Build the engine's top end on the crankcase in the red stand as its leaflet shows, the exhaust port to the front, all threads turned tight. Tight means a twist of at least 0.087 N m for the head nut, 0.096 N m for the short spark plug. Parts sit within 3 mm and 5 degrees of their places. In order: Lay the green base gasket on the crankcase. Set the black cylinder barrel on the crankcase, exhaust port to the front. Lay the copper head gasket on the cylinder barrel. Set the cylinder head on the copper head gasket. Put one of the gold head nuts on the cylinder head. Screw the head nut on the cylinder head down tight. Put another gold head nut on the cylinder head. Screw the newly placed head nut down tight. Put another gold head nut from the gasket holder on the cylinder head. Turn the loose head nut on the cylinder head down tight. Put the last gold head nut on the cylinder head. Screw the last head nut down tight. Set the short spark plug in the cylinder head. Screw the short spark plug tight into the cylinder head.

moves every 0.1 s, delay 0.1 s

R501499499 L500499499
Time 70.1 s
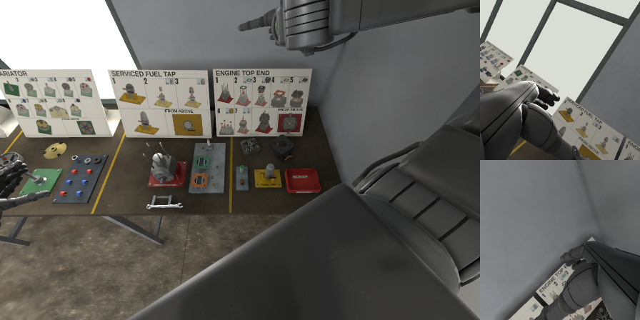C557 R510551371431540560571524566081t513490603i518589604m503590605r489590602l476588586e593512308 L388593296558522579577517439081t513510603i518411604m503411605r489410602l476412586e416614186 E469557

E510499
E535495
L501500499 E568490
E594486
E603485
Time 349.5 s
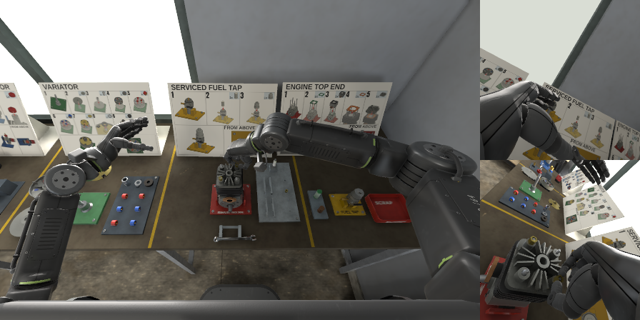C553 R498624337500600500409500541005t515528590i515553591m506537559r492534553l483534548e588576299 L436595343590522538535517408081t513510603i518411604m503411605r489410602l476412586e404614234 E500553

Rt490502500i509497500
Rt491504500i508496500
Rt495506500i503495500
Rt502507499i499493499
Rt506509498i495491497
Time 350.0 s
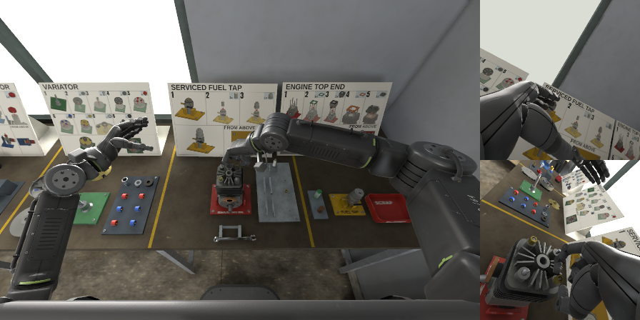C553 R498624337500600500409500541000t505531590i524550592m506537559r492534553l483534548e588576299 L436595343590522538535517408081t513510603i518411604m503411605r489410602l476412586e404614234 E500553

Rt507508497i495492496
Rt507505498i496495497
hold
Ri496494496
Rt507505496
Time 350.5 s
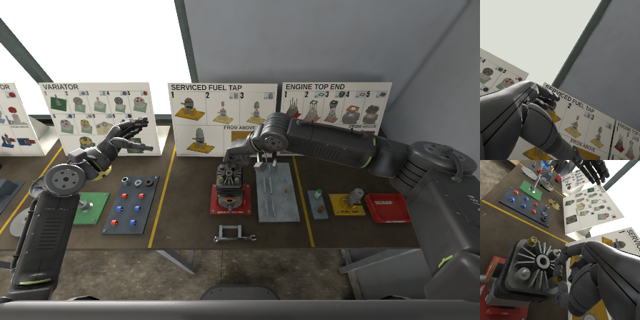C553 R498624337500600500409500541000t508534591i521548592m506537559r492534553l483534548e588576299 L436595343590522538535517408081t513510603i518411604m503411605r489410602l476412586e404614234 E500553

Rt507506496
Rt507507495i497493495
hold
Rt506508495
hold
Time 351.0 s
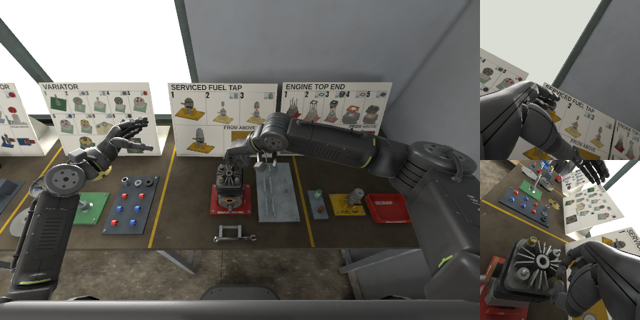C553 R498624337500600500409500541000t513532590i517549592m506537559r492534553l483534548e588576299 L436595343590522538535517408081t513510603i518411604m503411605r489410602l476412586e404614234 E500553

Rt502505497i500495497
Rt501499499i499501499
Rt501495500i499505500
hold
Rt500497500
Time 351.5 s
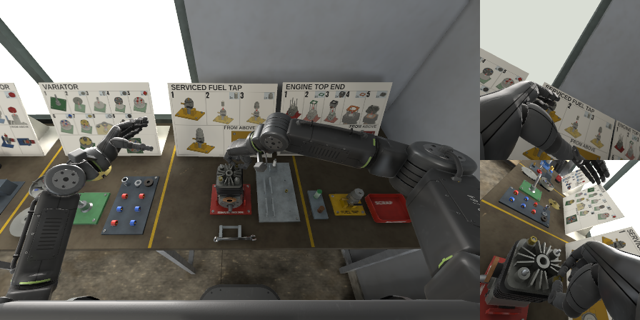C553 R498624337500600500409500541003t515530590i515552591m506537559r492534553l483534548e588576299 L436595343590522538535517408081t513510603i518411604m503411605r489410602l476412586e404614234 E500553

hold
Rt499499500
Rt500500501
Rt500499500i500499500m500499502r500500501
Rt499499500m500499504r500500502l500500501
hold
Rt499504500i500495500r500500502l500499502
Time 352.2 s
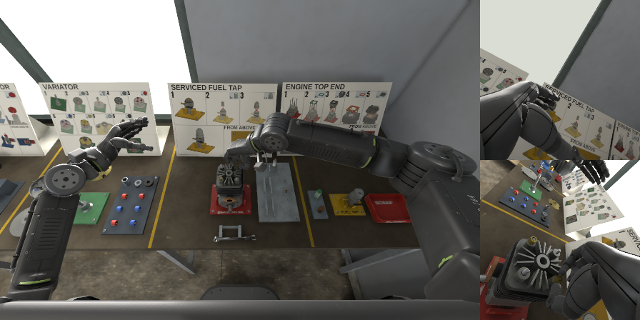C553 R498624337500600500409500541007t515526590i515554592m506536561r492534554l482534548e588576299 L436595343590522538535517408081t513510603i518411604m503411605r489410602l476412586e404614234 E500553

Ri500495500
Ri500495500
Rt500502500i500500499
Rt500502500
Rt500498500i500498499
Rt501500498i501494498m500500499r500500499l500500499
Rt501503497i502492497m500500497r500500497l500500498
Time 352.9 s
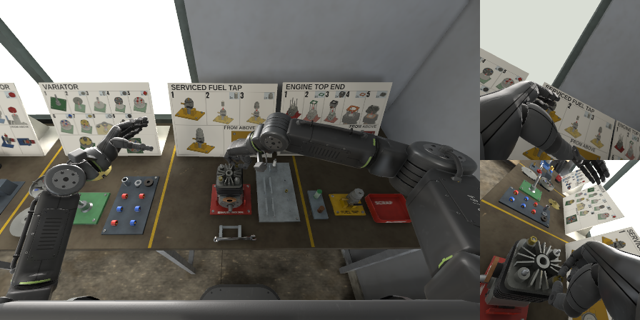C553 R498624337500600500409500541002t514529590i515551592m506536563r492534556l482533550e588576299 L436595343590522538535517408081t513510603i518411604m503411605r489410602l476412586e404614234 E500553

Rt501505497i502492496
Rm500500497l501500498
Rm500500497r500500498l501500498
Ri500493497r500500498
Rm500500497r500500498l500500498
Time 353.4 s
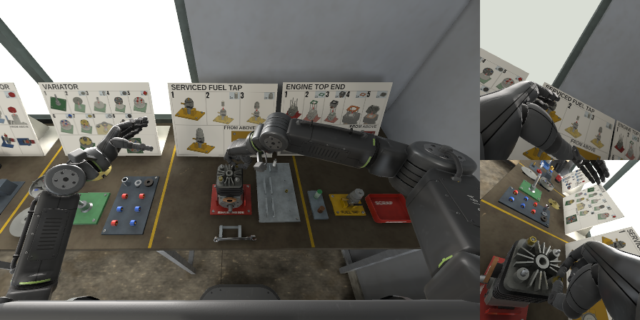C553 R498624337500600500409500541000t515530589i516549592m506536558r492534552l483533547e588576299 L436595343590522538535517408081t513510603i518411604m503411605r489410602l476412586e404614233 E500553

Rr500500498l500500498
Rm500500497r500500498
Rr500500498l500501498
hold
Rm500501499r500501498
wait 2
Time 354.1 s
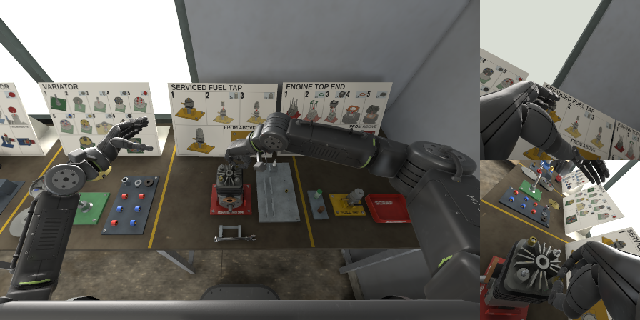C553 R498624337500600500409500541000t515530589i515549592m506537553r492534548l482534544e588576299 L436595343590522538535517408081t513510603i518411604m503411605r489410602l476412586e404614233 E500553

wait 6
Rt501503498i501497498m500500501r500500501l500500501
Rt500497500i500504500m500500502r500500502
Rt499496500i501505500l500499502
Rt496497500i504503500m500500502r500499502
Rt493499500i507500500m500500502l501500502
Rt491502500i508497500m500500502r500500502
Rt494504500i505496500
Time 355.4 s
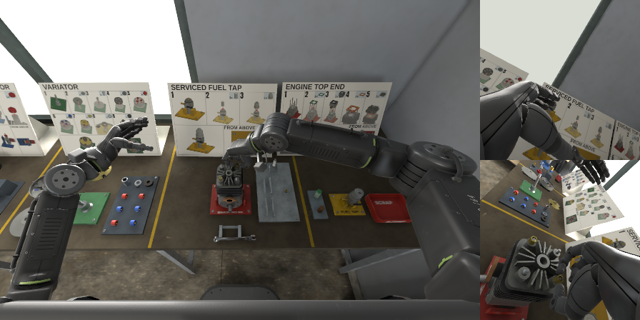C553 R498624337500600500409500541005t510527589i521553592m506537556r492533551l482533546e588576299 L436595343590522538535517408081t513510603i518411604m503411605r489410602l476412586e404614234 E500553

Rt499506500i500494499m500500501r500500501l500500501
Rt505508498i496492497m500500501
Rt507509497i495491496
Rt506505498i496493497m500500501r500500501
hold
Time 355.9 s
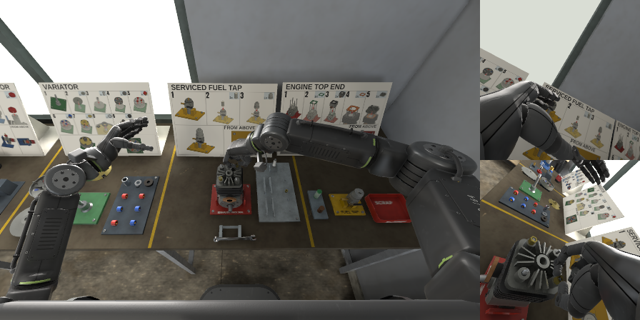C553 R498624337500600500409500541000t508533589i523547592m506537558r492534552l482533547e588576299 L436595343590522538535517408081t513510603i518411604m503411605r489410602l476412586e404614234 E500553

Rt507505497l500500501
Ri496493496
Rt507506497i495493496
Rt507506496
hold
